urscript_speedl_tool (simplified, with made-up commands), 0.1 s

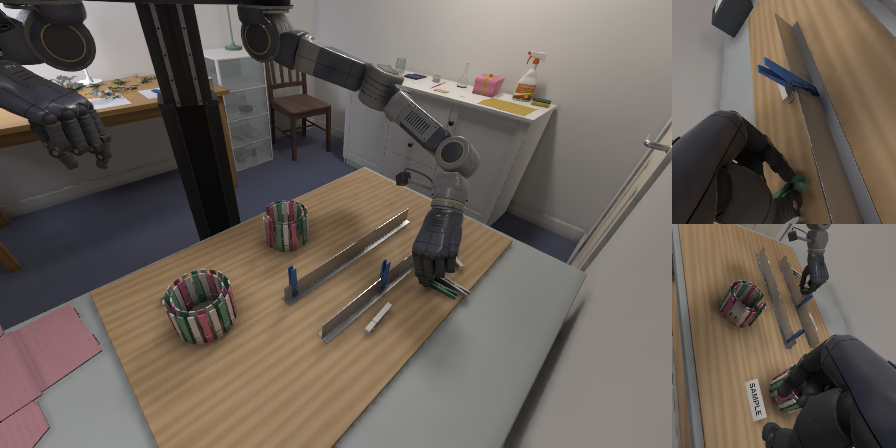R -367 223 422, 0 100 0, 100 0 6, 14, tips 15 26 124, 15 68 125, 7 44 74, -10 41 66, -21 39 59. L 201 447 410, 19 97 -18, 58 4 82, 2, tips 15 -34 123, 17 -58 124, 6 -44 65, -9 -41 58, -21 -40 52. Base. Camera 473, 3 61 79, 100 -4 0

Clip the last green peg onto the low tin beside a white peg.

right: speedl(in_tool([0.000, 0.000, 0.000, 0.00, 0.00, 0.00]), a=5)
right: rq_move(216)
right: set_thumb([0.000, 0.000, 0.000])
right: set_index([0.000, 0.000, 0.000])
right: set_middle([0.000, 0.000, 0.000])
right: set_ring([0.000, 0.000, 0.000])
right: set_little([0.000, 0.000, 0.000])
left: speedl(in_tool([-0.010, -0.011, -0.048, 0.00, 0.00, 0.00]), a=5)
left: rq_move(252)
left: set_thumb([0.000, 0.000, 0.000])
left: set_index([0.000, 0.000, 0.000])
left: set_middle([0.000, -0.001, 0.015])
left: set_ring([0.000, 0.000, 0.000])
left: set_little([0.000, 0.000, 0.000])
set_base([0.000, 0.000, 0.00])
